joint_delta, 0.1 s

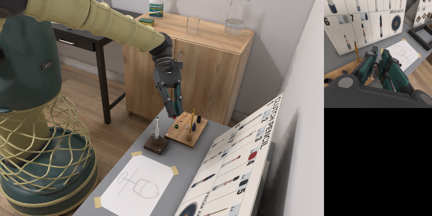R joints 126 13 52 104 -102 -90 -49, 801 -73 139, 52 -60 -61, -75 -66 0, 13. Torso joints 458. Base. Camera 997 -677 642, -29 73 -62, 91 40 4

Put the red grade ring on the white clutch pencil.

R540556496564468530459487 B500500500
